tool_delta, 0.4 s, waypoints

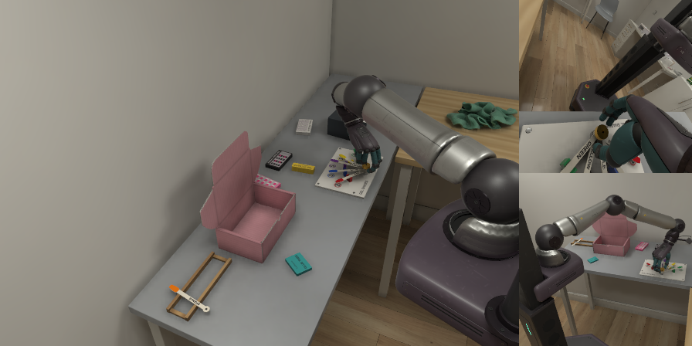R 301 794 1105, 1 100 -1, 47 -1 -88, 38, tips 15 20 124, 25 73 125, 6 73 125, -10 42 60, -22 40 54. Base. Camera 840, -3 59 81, 100 5 0

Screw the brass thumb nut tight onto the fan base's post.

R499500500500500496498t500501500i498499500m500499500r500500504l501499505 B500500500
